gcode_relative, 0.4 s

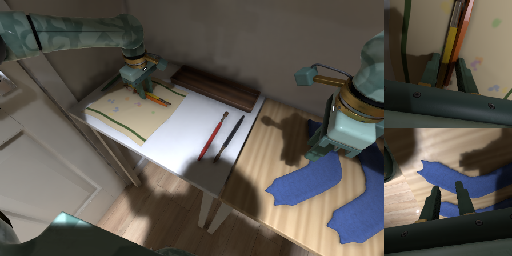R 430 -148 941, 0 -1 -100, 98 -19 0, 26. L 578 332 816, 1 -1 -100, -97 23 -1, 28. Base. Head 19 54. Camera 181 24 1258, 55 19 -81, 33 -95 0

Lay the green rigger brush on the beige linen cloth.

T2 G91 G1 X0.5 Y0.1 Z6.3
